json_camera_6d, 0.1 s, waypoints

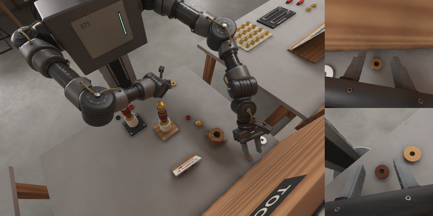R -9 -140 904, 1 -24 97, 99 -15 -5, 53. L 383 187 653, 33 91 24, -93 36 -10, 47. Base. Camera 756, -11 -51 -85
{"right": {"position": [-0.009, -0.140, 0.904], "rotation": [-0.152, -0.961, -0.231, 0.988, -0.145, -0.046], "gripper": 0.053}, "left": {"position": [0.383, 0.187, 0.653], "rotation": [0.174, 0.188, -0.967, -0.928, 0.360, -0.097], "gripper": 0.047}, "base": [0.000, 0.000, 0.000]}

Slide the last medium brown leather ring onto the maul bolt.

{"right": {"position": [-0.009, -0.137, 0.913], "rotation": [-0.150, -0.961, -0.231, 0.989, -0.143, -0.047], "gripper": 0.053}, "left": {"position": [0.383, 0.187, 0.653], "rotation": [0.167, 0.189, -0.968, -0.930, 0.357, -0.090], "gripper": 0.047}, "base": [0.000, 0.000, -0.001]}
